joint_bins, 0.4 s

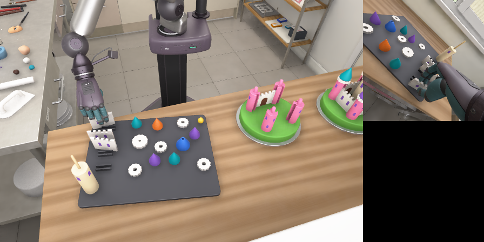R joints 51 38 17 89 34 35 -79, 551 -267 58, 0 0 -100, 97 24 0, 15, tips 15 31 124, 23 62 125, 6 62 125, -10 40 66, -21 39 59. Torso joints 658. Camera 1131 -51 678, -65 5 -76, 9 100 -1

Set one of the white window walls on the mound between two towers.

128 128 128 128 128 128 128 19 128 131 128 128 124 128 128 124 128 128 128 128 128 128 128 128
